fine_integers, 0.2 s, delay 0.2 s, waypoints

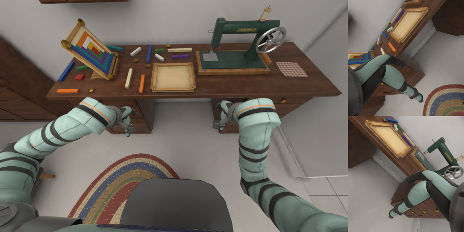R 435 -171 93, 0 0 -100, 100 0 0, 81, tips 13 -10 103, 20 89 104, 5 90 105. L 396 187 87, -12 0 -99, -99 0 12, 81, tips 13 10 103, 18 -89 104, 3 -90 105. Base. Head 3 46. Camera 193 -4 508, 50 4 -86, 5 -100 -2
43547,-17085,9286,-22219,-22153,-36,8060,1266,-1033,10330,1976,8891,10431,531,8961,10529,39554,18670,8656,21595,-21610,-1357,8060,1277,1035,10331,1778,-8906,10425,344,-8955,10524,0,0,0,522,8093

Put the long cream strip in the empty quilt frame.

43468,-17065,9295,-22208,-22186,-22,8060,1258,-1031,10331,1934,8897,10428,538,8961,10529,39485,18681,8644,21594,-21606,-1363,8060,1277,1035,10331,1778,-8906,10425,344,-8955,10524,320,0,46,522,8093
